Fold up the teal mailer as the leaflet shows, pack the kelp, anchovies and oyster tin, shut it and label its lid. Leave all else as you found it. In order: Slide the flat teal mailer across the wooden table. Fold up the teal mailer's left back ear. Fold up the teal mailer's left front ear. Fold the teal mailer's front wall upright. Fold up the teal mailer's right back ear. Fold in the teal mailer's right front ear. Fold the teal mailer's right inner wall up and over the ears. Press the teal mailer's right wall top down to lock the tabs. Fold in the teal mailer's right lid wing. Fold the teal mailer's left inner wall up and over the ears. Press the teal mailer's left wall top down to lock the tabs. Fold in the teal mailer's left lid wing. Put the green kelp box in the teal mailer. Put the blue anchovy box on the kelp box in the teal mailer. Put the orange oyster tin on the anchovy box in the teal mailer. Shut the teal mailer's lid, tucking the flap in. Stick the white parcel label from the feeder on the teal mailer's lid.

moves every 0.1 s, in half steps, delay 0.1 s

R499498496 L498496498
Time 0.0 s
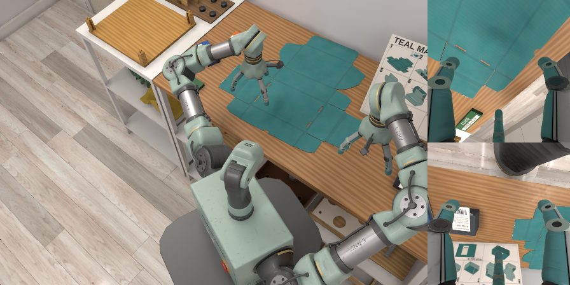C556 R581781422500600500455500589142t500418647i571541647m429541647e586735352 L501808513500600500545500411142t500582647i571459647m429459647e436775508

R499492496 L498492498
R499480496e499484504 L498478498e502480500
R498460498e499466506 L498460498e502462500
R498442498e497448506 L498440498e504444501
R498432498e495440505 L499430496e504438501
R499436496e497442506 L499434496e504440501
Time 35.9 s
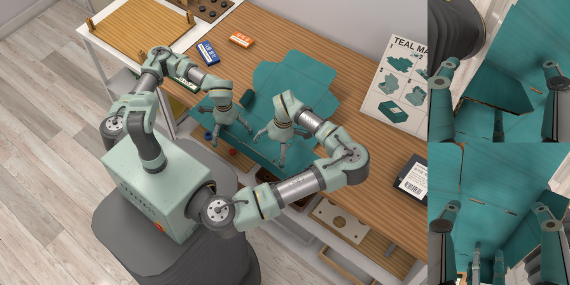C556 R517822457486599503423490437140t500419647i565538650m433540648e560756396 L474835486502600502468499595142t500583646i570460646m429459647e418780528

R549466507500540533500 Li500500501
R551466510500540533500
R553466510500540533500 Lt500497501
R555466509498540532500
R557470511498540534500
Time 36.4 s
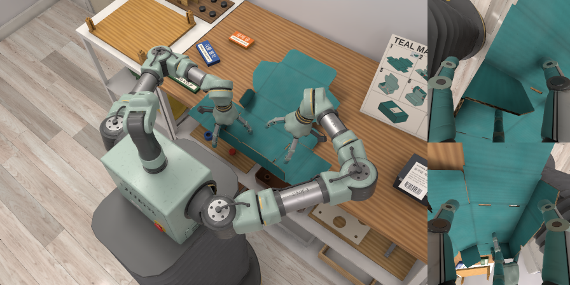C556 R526815459466593509413472460142t500418646i571541647m429541646e563760386 L474835486503600502468499595142t500583646i572459647m429459647e418780528

R557476513497538536500
R556488517495536536500 Lt500496502i498501501
R555500519495536538500
R555508523492534539500 Li498501500
R555516523492532539500
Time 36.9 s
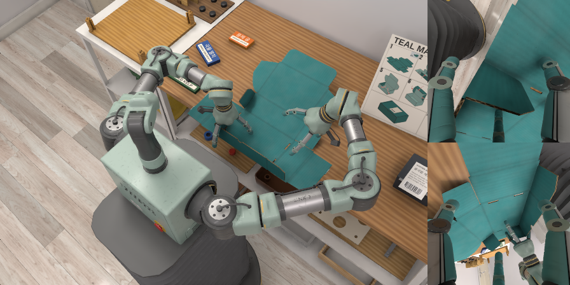C556 R537811462448583518415450483142t500418646i571541647m429541646e564764381 L474835486503600502468498595142t500583646i571459647m429459647e418780528

R550522524492530539500
R545530523493528537500 Lt500496502i499500500
R526534523492524531500 Lt500495502
R505534527493518525500
R478522528 Lm499502499
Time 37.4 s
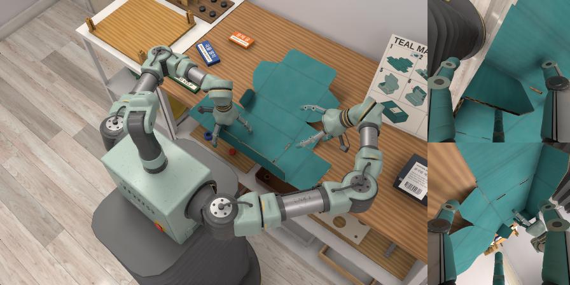C556 R546815466432569526429429502142t500418646i571541647m429541646e564772384 L474835486502600503468498595142t500583647i570460646m429459647e418780528

R460508527498506510500 Li500499501
R448486516
R444466508
R444450504500500500500 Lm499502501
R444442506t500502501 Lt500494502i498501500
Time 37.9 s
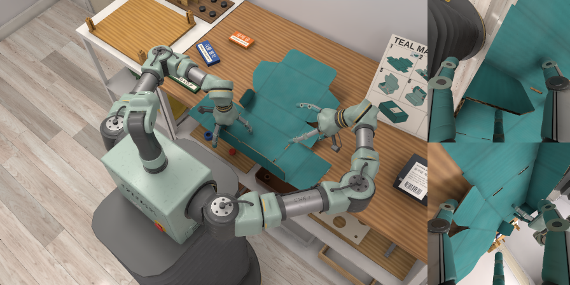C556 R539816470429564529435424507142t500416646i571541647m429541646e563775386 L474835486502600503468498595142t500583646i572458647m429459645e418780528

R444444516t500503501
R444454526 Lm500502501
R442466538t500502501
R442480548
R443498554 Lt500494502i500501500m500503501
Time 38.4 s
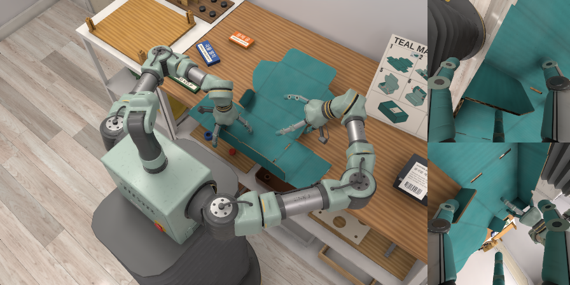C556 R529806473429564528435425507142t500417646i571541647m429541646e563772387 L474835487502600503468498595142t500583646i570459646m428458646e418780528

R448514557t500503501
R455530554
R464544552 Li500500501m501503502
R474542540t500502501
R485530526t500501501 Lt500493503
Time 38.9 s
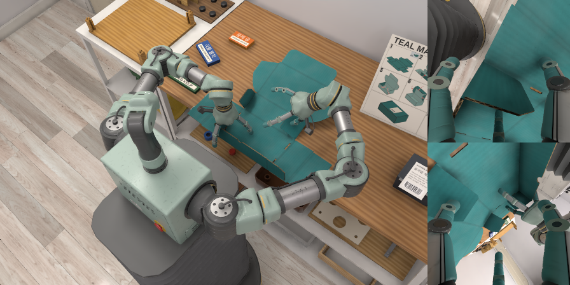C556 R519809484429564528435425507142t500419647i571541647m429541646e560774397 L474835487502600503468498595142t500583646i571459646m428458646e418780528

hold
hold
Rt500499500 Lt500493502
Lm502504501
Rt500499499
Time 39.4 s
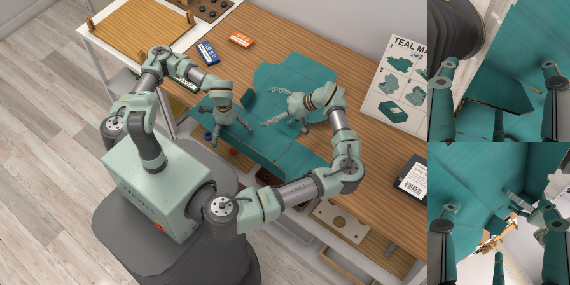C556 R517813487429564528435425507142t500420648i571541647m429541646e559776400 L474835487503600503468498595142t500582647i572459647m428459647e418780528

Rt500498499 Li498501501
Lm502504501
R501500504t500498499
R503502507 Lt500492503
Li499501500m503504501
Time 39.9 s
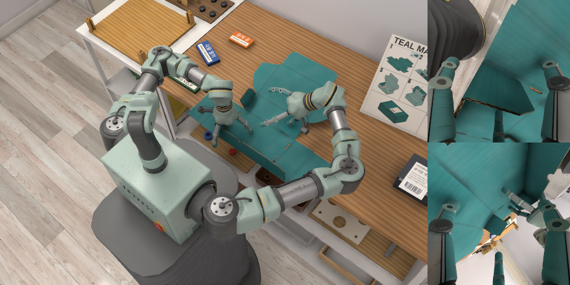C556 R517813487429564528435425507142t500418647i571541647m429541646e559776400 L474835487502600503468498595142t500583646i571459647m428458646e418780528

hold
Li499501500m503505502
hold
Lm504505503
hold
R503486496
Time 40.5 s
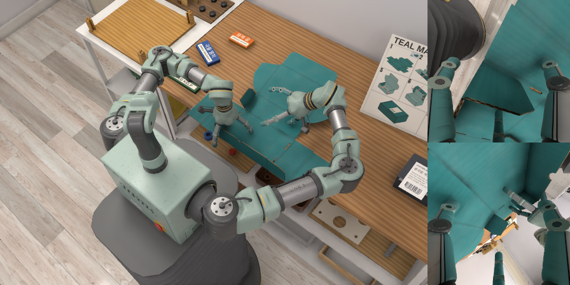C556 R518813488429564528435425507142t500418647i571541647m429541646e559776401 L474835487502600503468498595142t500582646i570460647m428458646e418780528

R507454487 Lt500492503
R512420472502498498500 Lt500491503i501500500m504506503
R515398454505496497500
R515398434509490496500 Lm505506503
R507410412515486495500
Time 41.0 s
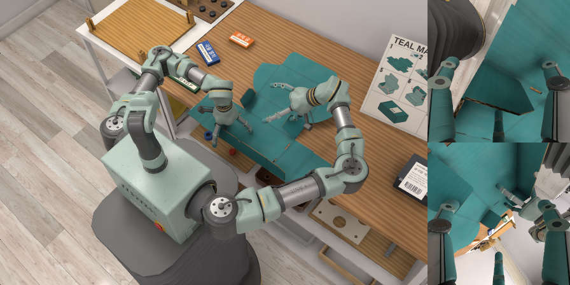C556 R519802483429565529434425505142t500417646i571541647m429541646e560771397 L474835487502600503468498595142t500582646i572459646m428458646e418780528

R494430395521480496500t500501500
R472454381523476496500e520490394 Li499500500
R455476373525474497500e516500387
R444490369525472495500e512510386 Li499500501m505507503
R440498368527472495500e506516385 Li499500501
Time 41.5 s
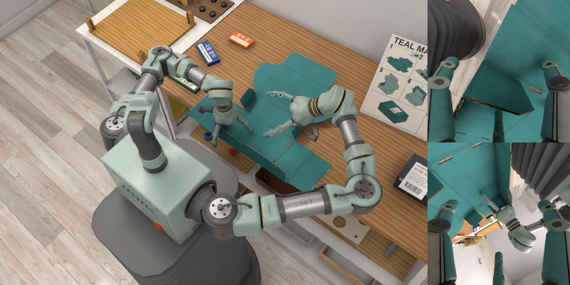C556 R516791462428563528432428486142t500418646i571541647m429541646e565766379 L474835487502600503468498595142t500582646i571459646m428458646e418780528

R440502368527472497500
R442504369527472497500 Lt500491504i498501501
R442506369527472497500
R443510371527472495500 Lm506507502
R445518373527472497500
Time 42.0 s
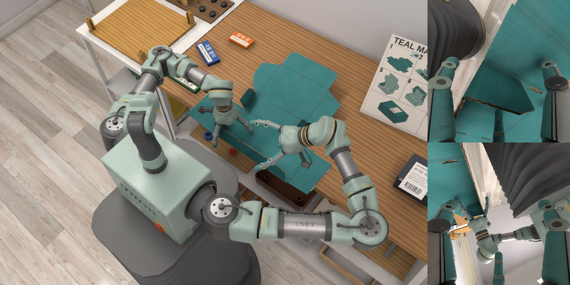C556 R504791436425560526435435460142t500418646i571541647m429541646e564769356 L474835486502600503468498595142t500582647i571459647m428459647e418780528

R448532378527472497500 Lt500490503
R453554385527472497500 Lm506507503
R459576396527474497500
R464594414525476499500 Lt500491503
R471606437522478500500
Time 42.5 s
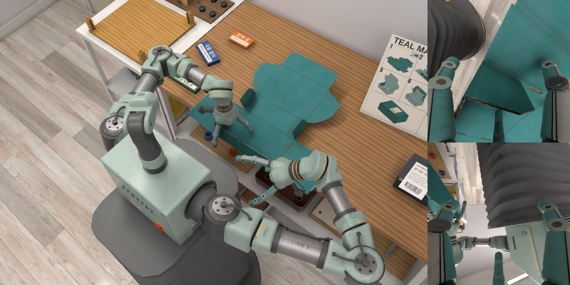C556 R495801413421557524443447438142t500418646i571541647m429541646e558772333 L474835486502600503468498595142t500582647i571459647m428459646e418780528

R479616463520482500500 Lm507507504
R485608483516488499500 Li498501500
R491576494 Lt500491502
R494540499504496499500 Li499500500m507507504
hold
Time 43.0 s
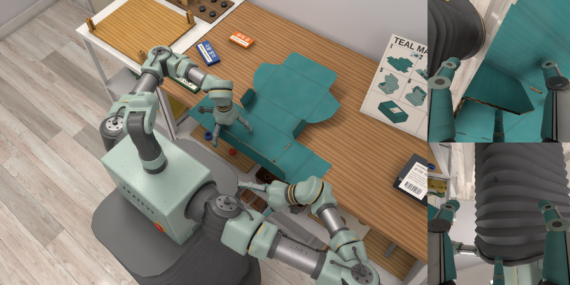C556 R491820406419554523449455427142t500418646i571541647m429541646e554777326 L474835487502600503468498595142t500582646i570460647m429459646e418780528

hold
Lt500491503
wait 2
Li500500501
Lt500491504i500500501
R499496504 Li499500500
Lt500490504i499501500
hold
R498498502
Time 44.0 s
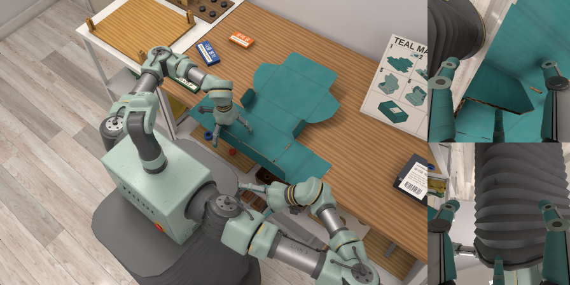C556 R491821406419554522450455426142t500418646i571541647m429541646e554778326 L474835487503600503468498595142t500582647i571459647m429459647e418780528

hold
Lt500491503m507508503
Rt500496499i504502498m503498500
Rt500483491i515509491m507496502
Rt500477485i516509490m518490505
Rt500478484i516509488m518490504
Rt500485488i514508488m518490503
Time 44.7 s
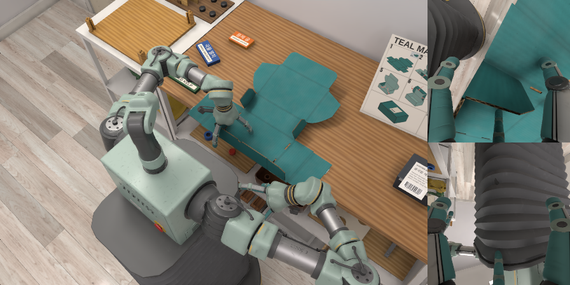C556 R491821406419554522450455426142t500403638i582548640m437536649e554778326 L474835487503600503468498595142t500582647i571459646m429459646e418780528

Ri511506489m518490501
Ri507504493m517490500
Rm515491500 Li499500501
Rm513492499
Rm513493499
